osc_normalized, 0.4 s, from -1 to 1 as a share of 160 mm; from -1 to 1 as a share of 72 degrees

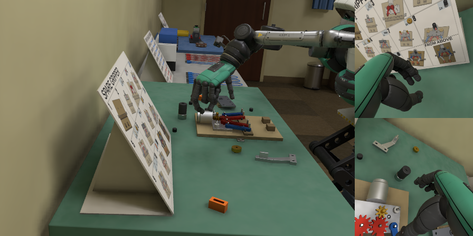R 599 38 103, 0 0 -100, 94 -34 0, 96, tips 15 -12 123, 21 105 124, 4 106 126, -12 104 122, -28 100 104. L 656 294 134, 0 -1 -100, -87 -49 0, 18, tips 15 -30 124, 24 -62 125, 6 -63 125, -10 -40 66, -21 -39 60. Base. Camera 746 1239 446, -1 -94 -35, -100 -1 5

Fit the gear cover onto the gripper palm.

[-0.111, -0.226, -0.002, -0.001, -0.038, 0.116, -0.69, 0.000, 0.068, 0.006, 0.000, -0.079, 0.008, 0.000, -0.067, -0.004, 0.003, -0.077, 0.000, 0.000, -0.036, 0.019, 0.000, 0.000, 0.000, 0.000, 0.000, 0.000, 0.63, 0.000, 0.000, 0.000, 0.000, 0.000, 0.000, 0.000, 0.000, 0.000, 0.000, 0.000, 0.000, 0.000, 0.000, 0.000, 0.000, 0.000, 0.000]
